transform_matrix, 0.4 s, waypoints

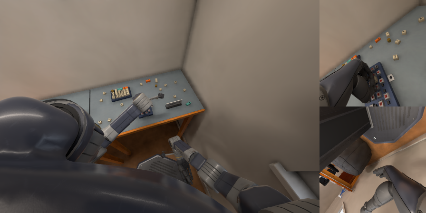R 106 -150 656, -73 -62 26, -19 -19 -96, 96, tips 15 -12 123, 21 106 124, 4 106 125, -13 107 122, -28 104 102. L 419 251 825, 3 1 -100, -74 -67 -3, 0, tips 17 -40 104, 19 -52 105, 6 -44 74, -10 -40 66, -21 -39 59. Base. Camera 91 21 1439, 49 18 -85, 34 -94 0
right matrix: -0.653 -0.186 -0.734 0.106 0.757 -0.190 -0.625 -0.150 -0.023 -0.964 0.265 0.656; gripper: 0.096; thumb: 0.015 -0.012 0.123; index: 0.021 0.106 0.124; middle: 0.004 0.106 0.125; ring: -0.013 0.107 0.122; little: -0.028 0.104 0.102
left matrix: 0.668 -0.744 0.031 0.419 -0.744 -0.668 0.005 0.251 0.017 -0.027 -1.000 0.825; gripper: 0.000; thumb: 0.017 -0.040 0.104; index: 0.019 -0.052 0.105; middle: 0.006 -0.044 0.074; ring: -0.010 -0.040 0.066; little: -0.021 -0.039 0.059
base: 0.000 0.000 0.000

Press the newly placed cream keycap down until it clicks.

right matrix: -0.653 -0.189 -0.733 0.108 0.757 -0.192 -0.624 -0.149 -0.022 -0.963 0.269 0.656
left matrix: 0.657 -0.754 0.000 0.422 -0.754 -0.657 0.005 0.250 -0.003 -0.003 -1.000 0.832; gripper: 0.006; thumb: 0.017 -0.029 0.107; index: 0.017 -0.065 0.108; middle: 0.006 -0.044 0.073; ring: -0.010 -0.040 0.065; little: -0.021 -0.039 0.058
